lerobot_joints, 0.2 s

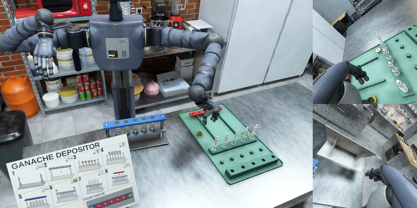R joints 87 73 -44 137 -92 103 -120, 379 -271 402, 0 0 -100, 100 0 0, 96, tips 15 -12 123, 21 106 124, 4 106 125, -13 107 122, -28 104 102. L joints 105 53 -126 89 83 -100 153, 493 447 160, 0 0 -100, 49 -87 0, 38, tips 15 -21 124, 24 -74 126, 6 -74 125, -10 -40 66, -21 -40 59. Torso joints 830. Base. Camera 1329 91 914, -79 9 -60, 9 100 2
{"right_j1.pos": 87.1, "right_j2.pos": 72.8, "right_j3.pos": -43.7, "right_j4.pos": 137.3, "right_j5.pos": -91.8, "right_j6.pos": 103.2, "right_j7.pos": -120.3, "right_grip.pos": 100, "right_thumb_x.pos": 14.9, "right_thumb_y.pos": -12.1, "right_thumb_z.pos": 123.1, "right_index_x.pos": 21.1, "right_index_y.pos": 105.7, "right_index_z.pos": 124.2, "right_middle_x.pos": 3.9, "right_middle_y.pos": 106.3, "right_middle_z.pos": 125.3, "right_ring_x.pos": -12.6, "right_ring_y.pos": 106.7, "right_ring_z.pos": 121.6, "right_little_x.pos": -28.2, "right_little_y.pos": 104.4, "right_little_z.pos": 102.2, "left_j1.pos": 105.1, "left_j2.pos": 53.4, "left_j3.pos": -125.7, "left_j4.pos": 89.2, "left_j5.pos": 82.7, "left_j6.pos": -99.8, "left_j7.pos": 152.7, "left_grip.pos": 40, "left_thumb_x.pos": 15.0, "left_thumb_y.pos": -20.7, "left_thumb_z.pos": 123.9, "left_index_x.pos": 23.6, "left_index_y.pos": -73.5, "left_index_z.pos": 125.6, "left_middle_x.pos": 6.2, "left_middle_y.pos": -73.9, "left_middle_z.pos": 125.1, "left_ring_x.pos": -9.9, "left_ring_y.pos": -40.0, "left_ring_z.pos": 66.3, "left_little_x.pos": -21.5, "left_little_y.pos": -39.5, "left_little_z.pos": 59.3, "t1.pos": 829.7, "forward.pos": 0.0, "left.pos": 0.0, "turn_left.pos": 0.0}

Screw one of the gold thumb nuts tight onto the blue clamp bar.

{"right_j1.pos": 87.2, "right_j2.pos": 72.7, "right_j3.pos": -43.7, "right_j4.pos": 137.2, "right_j5.pos": -91.8, "right_j6.pos": 103.3, "right_j7.pos": -120.3, "right_grip.pos": 100, "right_thumb_x.pos": 14.9, "right_thumb_y.pos": -12.0, "right_thumb_z.pos": 123.1, "right_index_x.pos": 21.1, "right_index_y.pos": 105.6, "right_index_z.pos": 124.3, "right_middle_x.pos": 3.9, "right_middle_y.pos": 106.3, "right_middle_z.pos": 125.3, "right_ring_x.pos": -12.6, "right_ring_y.pos": 106.7, "right_ring_z.pos": 121.6, "right_little_x.pos": -28.2, "right_little_y.pos": 104.3, "right_little_z.pos": 102.2, "left_j1.pos": 107.8, "left_j2.pos": 55.8, "left_j3.pos": -128.2, "left_j4.pos": 95.7, "left_j5.pos": 78.2, "left_j6.pos": -97.4, "left_j7.pos": 148.5, "left_grip.pos": 40, "left_thumb_x.pos": 14.8, "left_thumb_y.pos": -19.9, "left_thumb_z.pos": 124.3, "left_index_x.pos": 23.6, "left_index_y.pos": -73.5, "left_index_z.pos": 125.2, "left_middle_x.pos": 6.3, "left_middle_y.pos": -74.2, "left_middle_z.pos": 125.2, "left_ring_x.pos": -9.8, "left_ring_y.pos": -40.0, "left_ring_z.pos": 65.8, "left_little_x.pos": -21.3, "left_little_y.pos": -39.5, "left_little_z.pos": 59.3, "t1.pos": 828.9, "forward.pos": 0.0, "left.pos": 0.0, "turn_left.pos": 0.0}
